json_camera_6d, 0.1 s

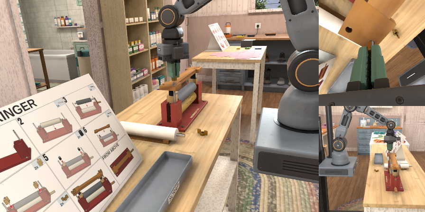R 50 -113 908, 5 94 34, 93 -17 33, 4. Base. Camera 420, -6 -94 -34
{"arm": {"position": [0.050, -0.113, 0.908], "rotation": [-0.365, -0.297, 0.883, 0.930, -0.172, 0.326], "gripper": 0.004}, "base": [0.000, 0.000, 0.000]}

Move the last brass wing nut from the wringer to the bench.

{"arm": {"position": [0.063, -0.119, 0.876], "rotation": [-0.458, -0.276, 0.845, 0.887, -0.204, 0.414], "gripper": 0.000}, "base": [0.000, 0.000, 0.000]}
